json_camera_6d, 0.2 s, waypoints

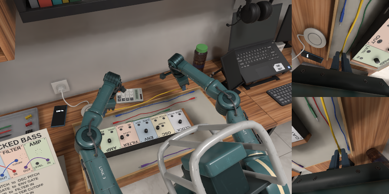R 202 -52 1173, 29 54 79, -30 -73 62, 8. L -212 79 1058, -33 73 60, 43 68 -60, 8. Base. Camera 919, 0 -70 -71
{"right": {"position": [0.202, -0.052, 1.173], "rotation": [-0.908, 0.415, 0.053, -0.298, -0.730, 0.615], "gripper": 0.008}, "left": {"position": [-0.212, 0.079, 1.058], "rotation": [0.842, -0.062, 0.535, 0.428, 0.680, -0.595], "gripper": 0.008}, "base": [0.000, 0.000, 0.000]}

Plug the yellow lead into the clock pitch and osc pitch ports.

{"right": {"position": [0.212, -0.061, 1.140], "rotation": [-0.983, 0.153, -0.104, -0.185, -0.778, 0.600], "gripper": 0.000}, "left": {"position": [-0.199, 0.069, 1.028], "rotation": [0.858, -0.331, 0.393, 0.507, 0.671, -0.541], "gripper": 0.000}, "base": [0.000, 0.000, 0.000]}
